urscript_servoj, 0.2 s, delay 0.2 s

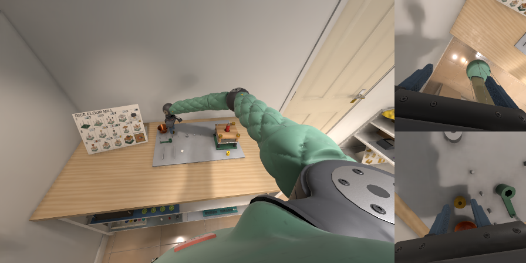R joints 75 28 -104 67 -94 66 -15, 924 -195 48, 0 0 -100, -82 57 0, 43. L joints -1 112 14 112 115 -92 26, 589 558 632, 0 0 -100, 0 -100 0, 110. Torso joints 909. Base. Head -26 45. Camera 138 -31 811, 63 -32 -71, -44 -90 1
servoj([1.3172, 0.4950, -1.8071, 1.1627, -1.6446, 1.1505, -0.2590]) # right
rq_move(155) # right
servoj([-0.0237, 1.9626, 0.2401, 1.9590, 2.0086, -1.6027, 0.4492]) # left
rq_move(0) # left
set_torso([0.909])
set_base([0.000, 0.000, 0.0000])
set_head([-0.4565, 0.7788])

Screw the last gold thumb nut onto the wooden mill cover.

servoj([1.2960, 0.4816, -1.8117, 1.1380, -1.6585, 1.1285, -0.2615]) # right
rq_move(248) # right
servoj([-0.0207, 1.9611, 0.2389, 1.9604, 2.0080, -1.6039, 0.4496]) # left
set_base([0.000, 0.000, -0.0005])
